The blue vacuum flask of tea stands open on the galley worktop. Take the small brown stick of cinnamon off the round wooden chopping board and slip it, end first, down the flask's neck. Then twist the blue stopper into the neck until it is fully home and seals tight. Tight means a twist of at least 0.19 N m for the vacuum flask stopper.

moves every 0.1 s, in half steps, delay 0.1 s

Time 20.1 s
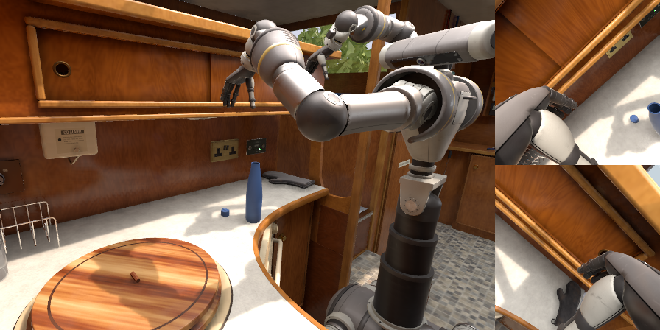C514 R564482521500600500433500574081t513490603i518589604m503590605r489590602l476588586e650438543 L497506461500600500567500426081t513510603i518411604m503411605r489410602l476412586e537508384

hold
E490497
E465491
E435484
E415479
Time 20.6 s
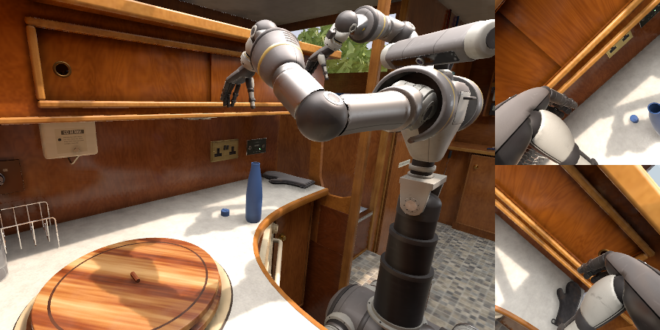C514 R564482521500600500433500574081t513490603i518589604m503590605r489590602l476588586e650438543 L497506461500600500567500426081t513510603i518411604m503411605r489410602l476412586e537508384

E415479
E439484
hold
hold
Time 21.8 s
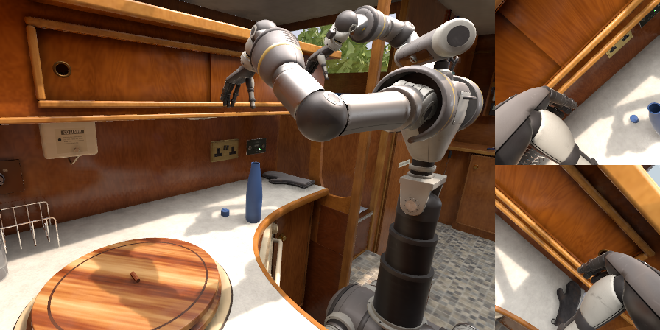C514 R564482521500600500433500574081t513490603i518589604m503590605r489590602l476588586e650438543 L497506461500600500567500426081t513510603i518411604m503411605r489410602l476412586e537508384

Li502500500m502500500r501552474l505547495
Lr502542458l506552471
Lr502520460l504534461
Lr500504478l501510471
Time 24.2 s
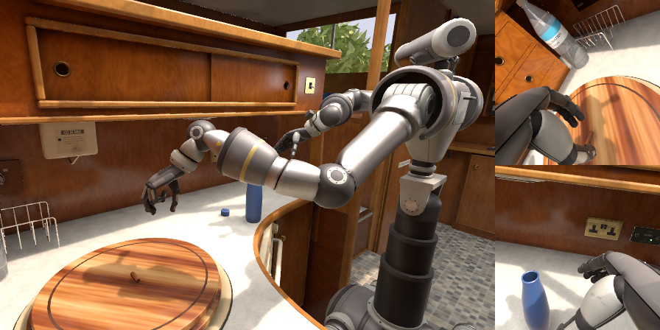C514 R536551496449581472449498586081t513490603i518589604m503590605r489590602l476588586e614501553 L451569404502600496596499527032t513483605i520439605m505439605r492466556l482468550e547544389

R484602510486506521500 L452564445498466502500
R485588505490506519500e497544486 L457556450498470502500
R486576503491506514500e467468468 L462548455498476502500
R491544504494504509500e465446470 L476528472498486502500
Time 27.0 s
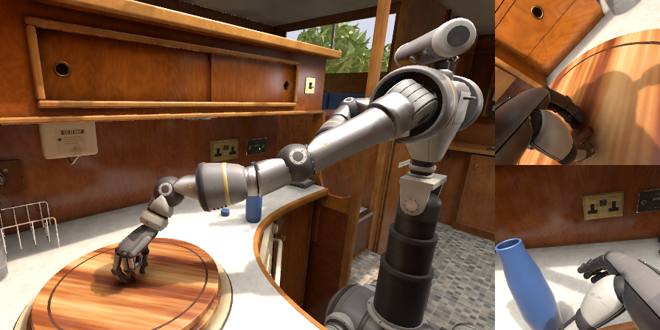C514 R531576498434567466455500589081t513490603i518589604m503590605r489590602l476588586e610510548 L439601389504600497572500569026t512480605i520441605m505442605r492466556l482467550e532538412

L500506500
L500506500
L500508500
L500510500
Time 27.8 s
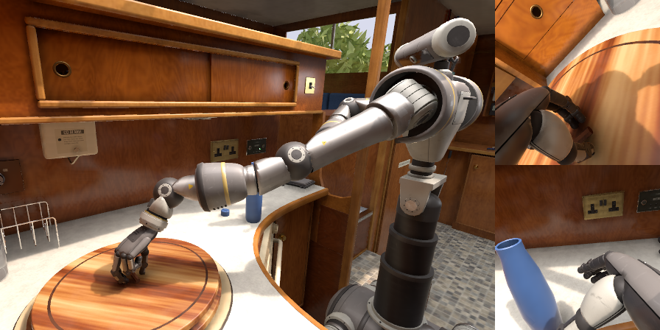C514 R531576498434567466455500589081t513490603i518589604m503590605r489590602l476588586e610511548 L439601389504600497573500569026t512481605i520442605m505442605r492466556l482467550e531537413

hold
hold
L502502502
L502500502t500497500i500503500m500502500
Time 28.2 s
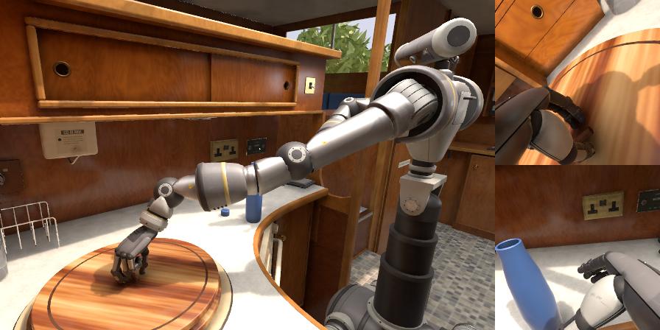C514 R531576498434567466455500589081t513490603i518589604m503590605r489590602l476588586e610510548 L439601389504600496572500569026t513480605i520442606m505442605r492466556l482467550e531537413

L500500500500500500500t500494500i500507500m500505500
Lm500505500
Lt500495500i500507500m500506500
Lt500495500i499507500m500506500
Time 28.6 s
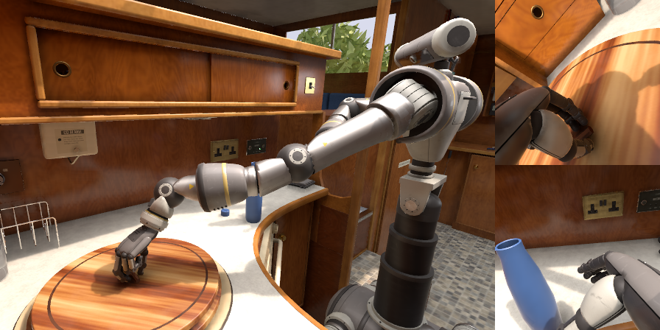C514 R531576498434567466455500589081t513490603i518589604m503590605r489590602l476588586e610510548 L439601389504600496572500569016t513475605i520447606m505446606r492466556l482467550e532538413

Lt500495500i499507500m500506500
Lt500495500i500508499m500506500
Lt500498500i500504499m500502500
Lt500493497i499505498m500502498r500500499
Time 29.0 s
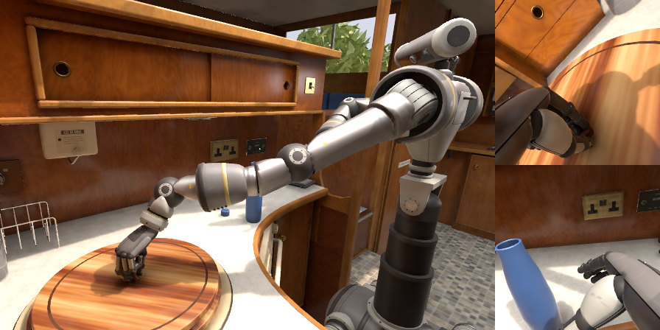C514 R531576498434567466455500589081t513490603i518589604m503590605r489590602l476588586e610510548 L439601389504600496572500569008t513473605i521453606m505452606r492466556l482467550e532538413

Lt501487495i498506497m500504497r500500497l500500498
Lt502483494i498507497m500506497l501500498
Lt502485495
Li498508497r500500498l501500498
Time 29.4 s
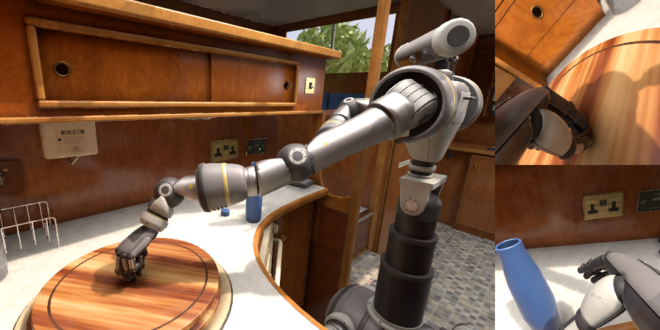C514 R531576498434567466455500589081t513490603i518589604m503590605r489590602l476588586e610510548 L439601389504600496572500569006t512471604i520453606m506451605r492466553l482467548e532538413

Lm499507497r500500498
Lr500500498l500500498
L500498500
L502484502506504501500t503486495r500500498l500500498
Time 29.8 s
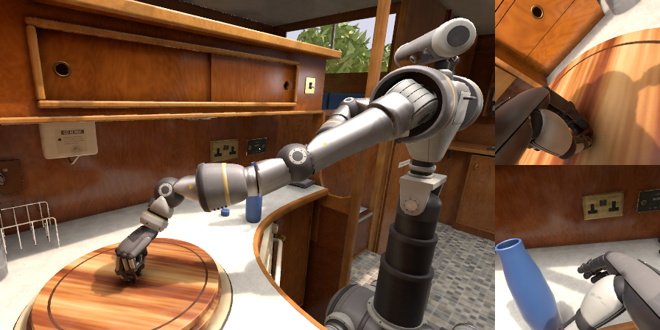C514 R531576498434567466455500589081t513490603i518589604m503590605r489590602l476588586e610510548 L439601389504600496572500569006t512471604i520453606m506452605r492467551l482467546e532538413

L505466503513508503500
L520460516519512504500
L534464534523514503500r500499498l500499498
L544464544525516503500
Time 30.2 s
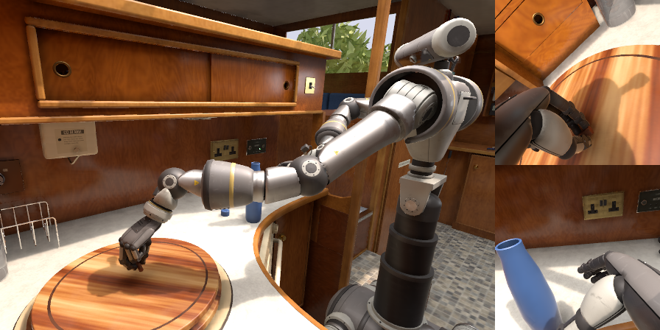C514 R531576498434567466455500589081t513490603i518589604m503590605r489590602l476588586e610510548 L442594392501600507577494563006t513471604i520453606m506452605r492467550l482467545e538543403

L549460551529516502500
L554458552531518504500
L556460554531518504500r500499499l500499499
L554460554531518504500
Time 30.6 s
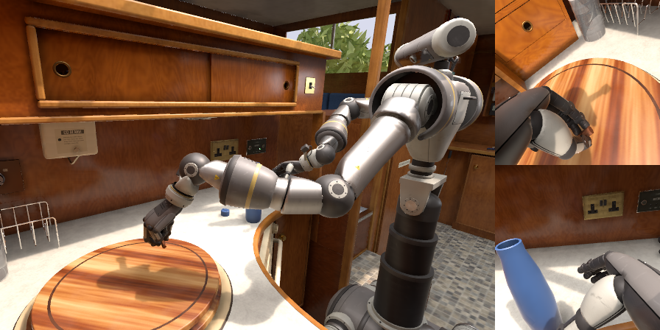C514 R531576498434567466455500589081t513490603i518589604m503590605r489590602l476588586e610510548 L453585404501596528585485550006t513471604i520453606m506452605r492466548l482466543e549551393

L552460555531518504500
L553460557531518502500
L553462558531518502500r499499499
L551464559531518504500
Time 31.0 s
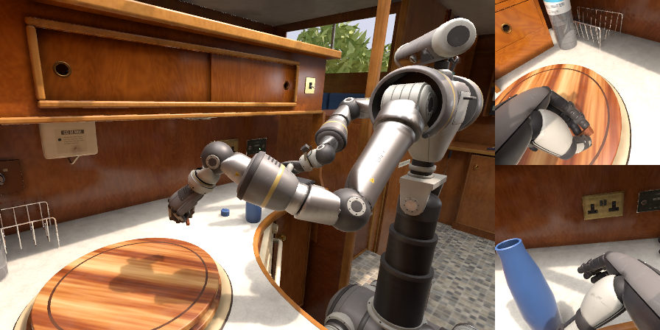C514 R531576498434567466455500589081t513490603i518589604m503590605r489590602l476588586e610510548 L465575417503587549591477534006t513471604i520453606m506452605r492465547l482465542e558558391

L549464559531520504500
L547464560531520504500
L546466562531518504500
L546468564531518504500
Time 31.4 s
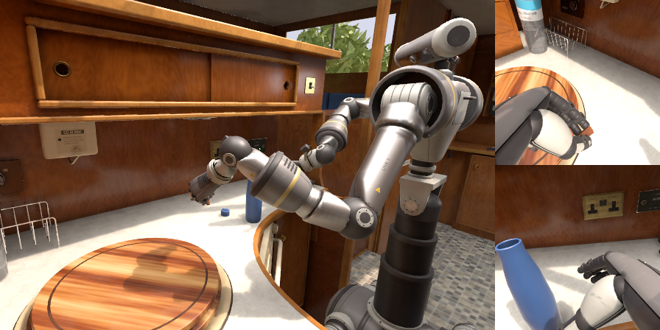C514 R531576498434567466455500589081t513490603i518589604m503590605r489590602l476588586e610510548 L476567431509573568596475515006t513471604i520453606m506452605r491464547l482465542e564565394

L544470566531518504500
L543470569531518504500
L543470569531518504500
L541472569531518504500
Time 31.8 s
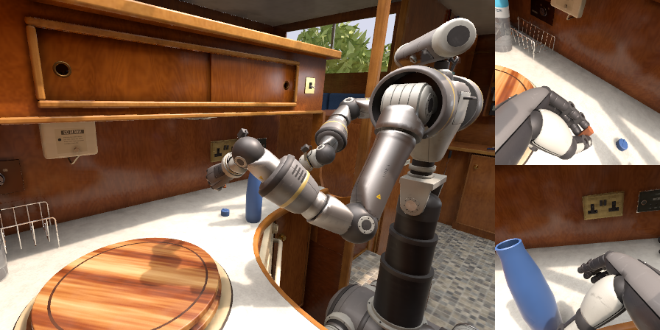C514 R531576498434567466455500589081t513490603i518589604m503590605r489590602l476588586e610510548 L487559446517556581597477495006t513471604i520453606m506452605r491464547l482465542e569571401

L539472572531518504500
L538474574529518504500
L538474574530518506500
L540474573531518504500
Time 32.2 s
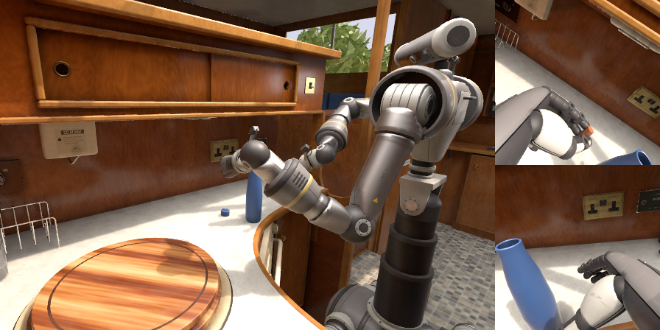C514 R531576498434567466455500589081t513490603i518589604m503590605r489590602l476588586e610510548 L496552462528537589596483477006t513471604i520453606m506452605r491464547l482465542e572576410

L540474573531518504500
L538474574531518504500
L538474574531518504500
L530480557523514503500
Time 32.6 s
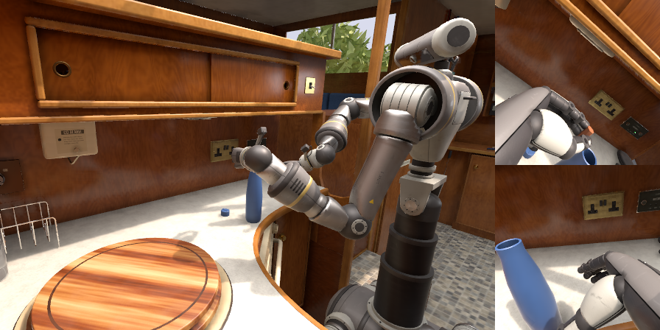C514 R531576498434567466455500589081t513490603i518589604m503590605r489590602l476588586e610510548 L505546479539516591592494461006t513471604i520453606m506452605r491464547l482465542e576580422

L514492526511508502500
L501498504502502502500
hold
hold
